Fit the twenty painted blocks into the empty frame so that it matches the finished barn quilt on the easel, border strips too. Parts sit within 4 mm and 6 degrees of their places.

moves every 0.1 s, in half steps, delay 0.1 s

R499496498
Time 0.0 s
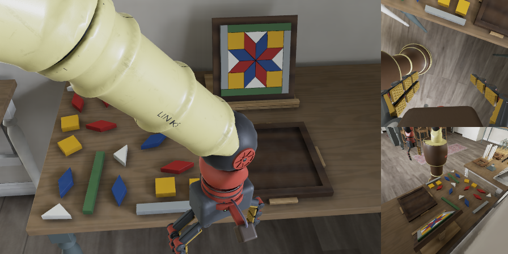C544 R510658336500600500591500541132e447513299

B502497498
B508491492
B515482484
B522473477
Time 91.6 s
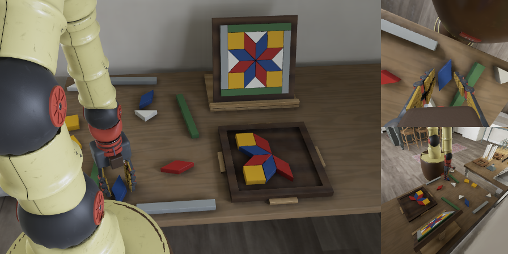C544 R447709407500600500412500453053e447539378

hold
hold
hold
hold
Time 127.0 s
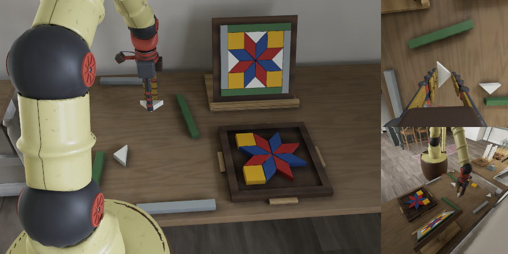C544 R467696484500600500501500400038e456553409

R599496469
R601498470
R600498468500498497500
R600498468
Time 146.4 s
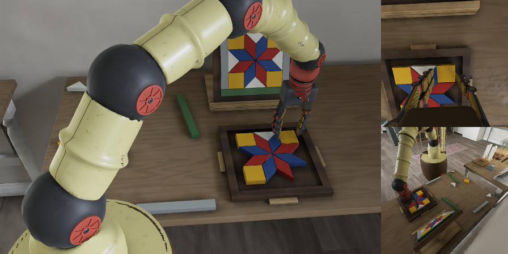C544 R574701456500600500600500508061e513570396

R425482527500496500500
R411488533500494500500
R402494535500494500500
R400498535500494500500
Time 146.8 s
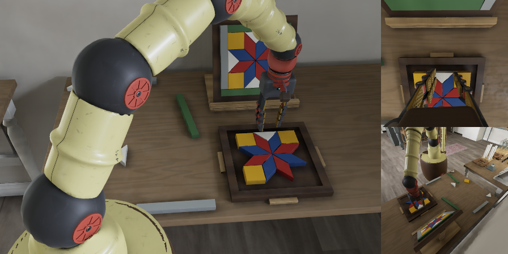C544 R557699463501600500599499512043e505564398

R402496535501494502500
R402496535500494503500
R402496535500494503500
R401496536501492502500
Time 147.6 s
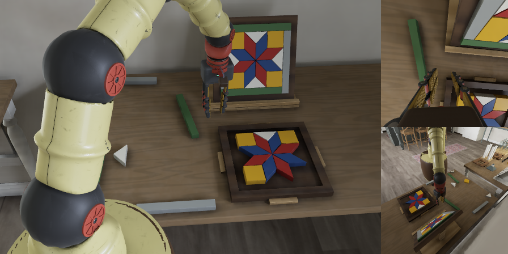C544 R515699479501600500598499521039e483559407

R410502532501494502500
R428502525501494502500
R445500518
R466498509500498503500
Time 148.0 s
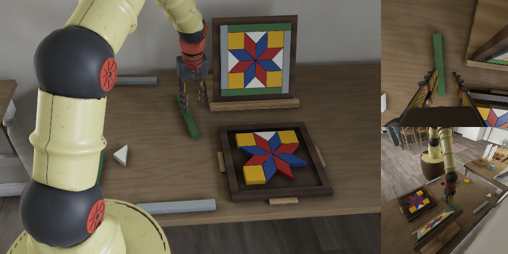C544 R498700486501600500597499525039e474559411

R483498504
hold
hold
hold
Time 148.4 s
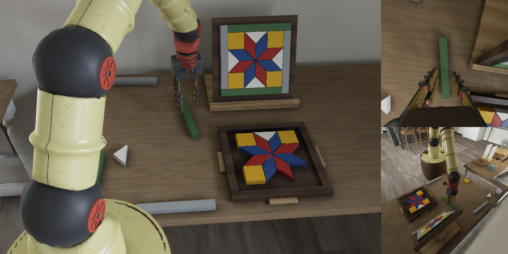C544 R495701487500600500597500526039e472560412

hold
hold
R497510500
R497524500
R496534498
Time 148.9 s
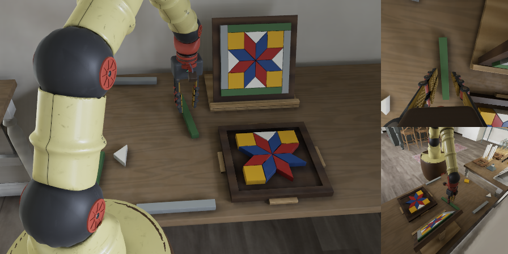C544 R495702487499600500597501526039e472561413

R497532500502498499500
R497520497
R499506496
R499498498
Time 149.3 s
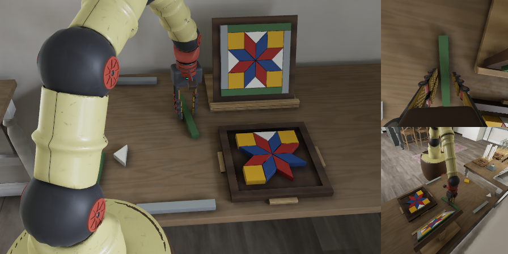C544 R494709487500600500596500527039e473565415

hold
R499496498500500500479
R499496498
hold
hold
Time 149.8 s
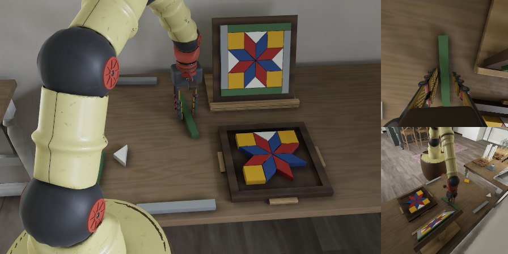C544 R494709487500600500596500527039e473565415

hold
hold
hold
hold
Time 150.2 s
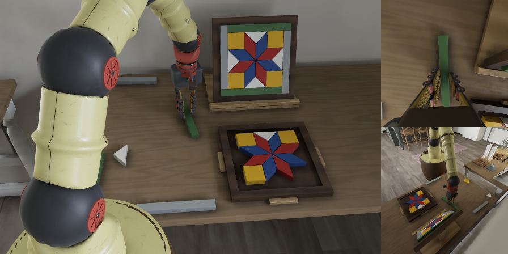C544 R494709487500600500596500527024e473565415

R497494497500500500492
R497480497
R499464498
R500450497
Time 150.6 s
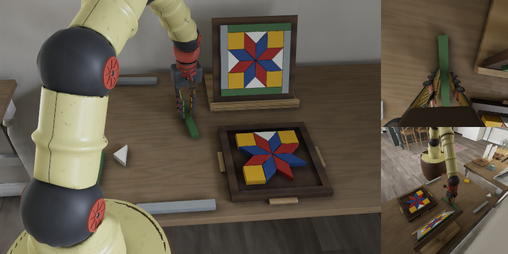C544 R494709487500600500596500527024e473564415

R506446495500498500500
R519452492500488500500
R534466485500478500500
R549482481500468500500
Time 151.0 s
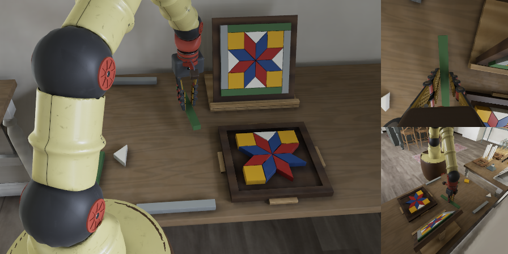C544 R496698487500600500595500530024e472558411

R559492478500464500500
R565498476499462498500
R565496476500462497500
R564494477502462499500
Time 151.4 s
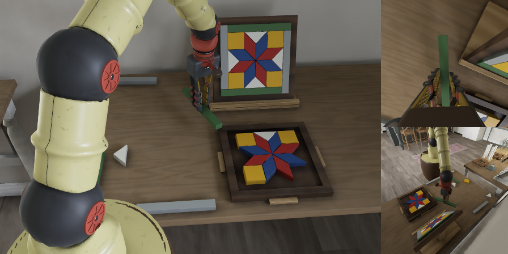C544 R509696482499600500584501554024e479558408

R564494477500462500500
R565496476500462500500
R565496476502462499500
R564496474502462499500
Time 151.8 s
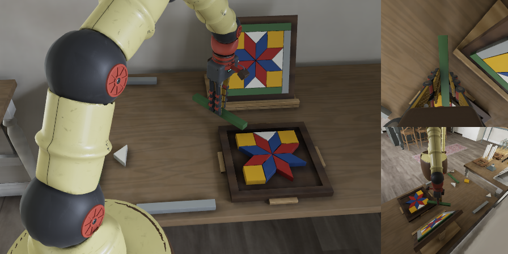C544 R523696478499600500566500575024e486559406

R564496474500462497500
R565496476499462498500
R564498477499460498500
R565500476502460499500
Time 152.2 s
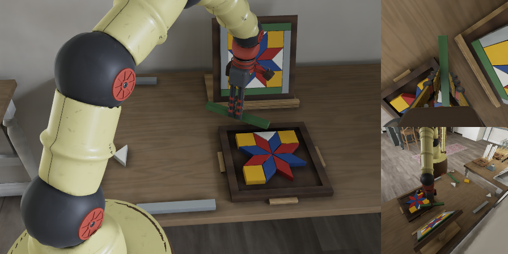C544 R536696473500600500545500589024e493560403

R565504476502462499500
R564504477502464499500
R556506478500464500500
R546504481500468497500
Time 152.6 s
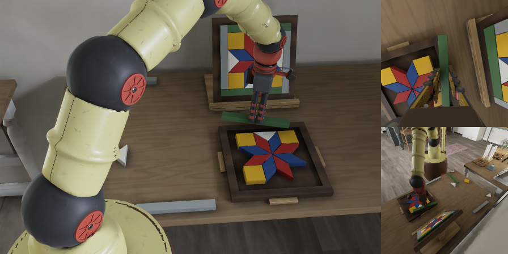C544 R552698468499600500514500599024e501564401

R534502485500474497500
R521498491502482499500
R509496495500492500500
hold
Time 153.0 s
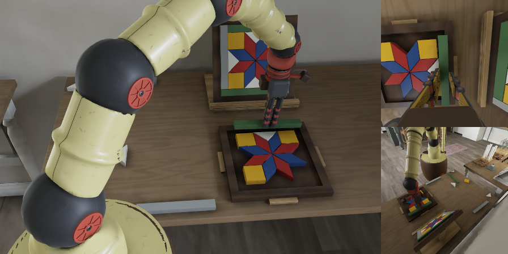C544 R560699465500600501494499600024e505566400

hold
hold
hold
hold
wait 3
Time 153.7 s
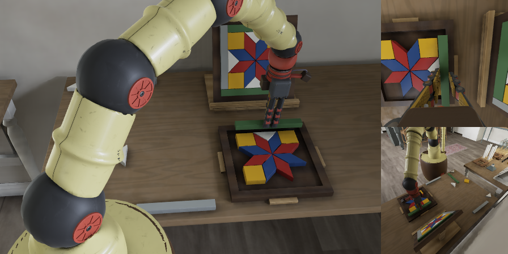C544 R561699465500600500493500600024e505567400

R497502500
R497506500502498499500
R497512500
R497514497
R498510494
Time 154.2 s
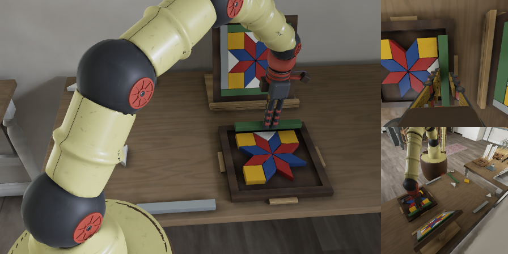C544 R561701466500600500492500600024e506568401

R500502490
R500496490
R498496491
R497498497
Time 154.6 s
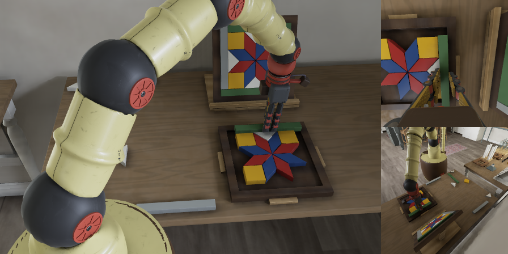C544 R561703465500600501492499600024e506568401

R497500497
R499502498
R499502498
hold
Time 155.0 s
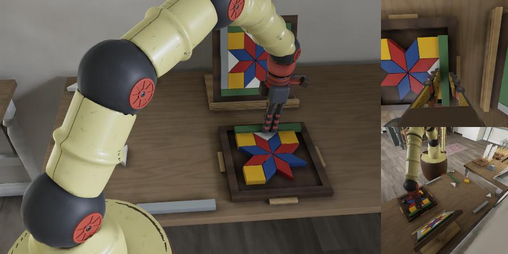C544 R561704464500600501492499600024e506569401

R497498497500500500510
R497496497500500500506
hold
hold
hold
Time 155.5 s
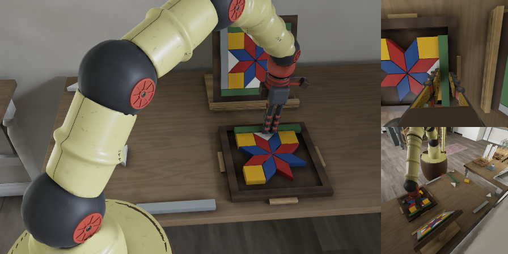C544 R560704464500600500492500600024e506569401

hold
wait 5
R499490498
R496482498
R486474501
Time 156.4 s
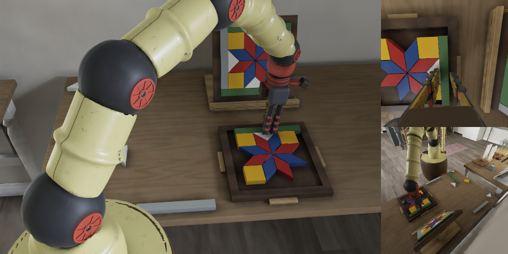C544 R561704464500600500492500600030e506569401

R468474505500500500523
R443476512
R420482518500502500500
R405490523
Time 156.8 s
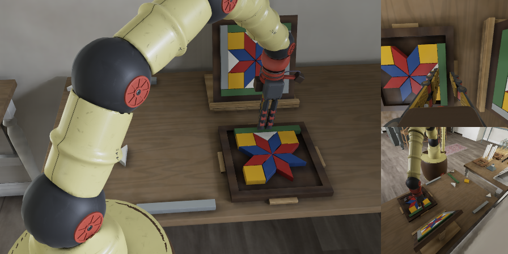C544 R556700465500600501492499600030e502564401

R399494525500502500500
R396496524
R396496524
R396496524498502501500
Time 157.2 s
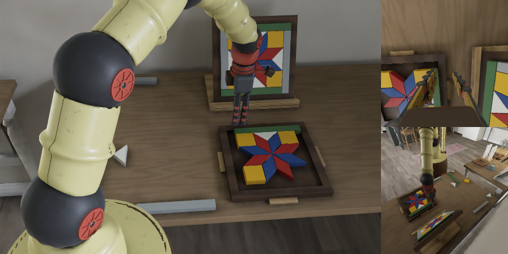C544 R533699472501600501494499600049e491559403

R396496527
R397496529501502502500
R397496529501502502500
R397494529
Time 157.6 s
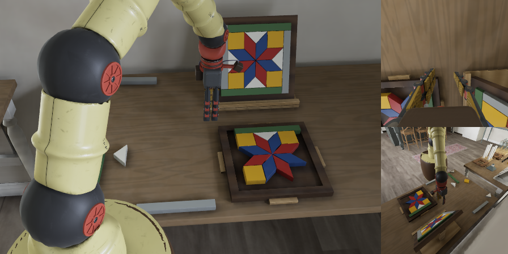C544 R511699478501600500495500600053e479557406

R397496532
R398496533501502502500
R398496533
R398496533
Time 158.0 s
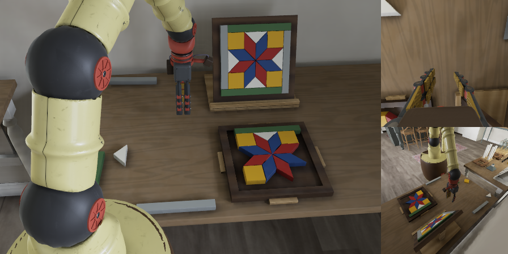C544 R492698484501600500496500600053e468557410

R400496535
R400496535500502503500
R401496536
R402498538500502500500
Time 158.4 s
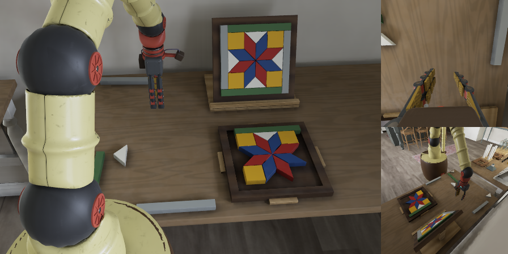C544 R470698491501600500497500600053e457558414

R402496541
R402496541501502502500
R405496541
R405498541
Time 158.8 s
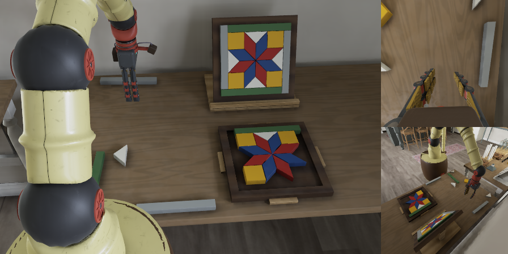C544 R446698501501600500499500600053e446562419

R404496544501502502500
R404496544
R406496543
R407500544501502502500
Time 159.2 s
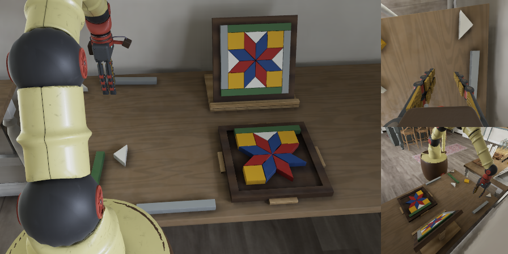C544 R427698510501600500500500600053e436569424

R407500544
R411502543
R417502541
R434502533501502502500
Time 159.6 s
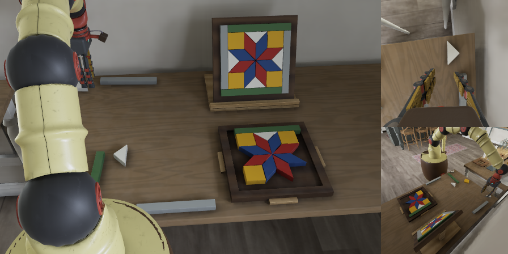C544 R404699521501600499501501600053e425580430

R449500523
R472498513
R488498504
R498496501
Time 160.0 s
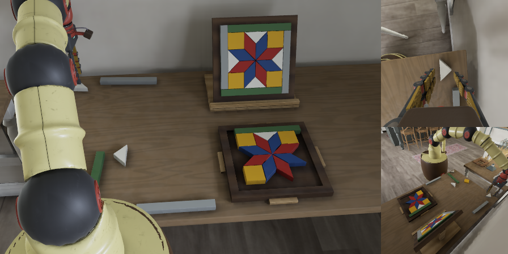C544 R392700527501600499502501600053e419589433

hold
hold
hold
hold
hold
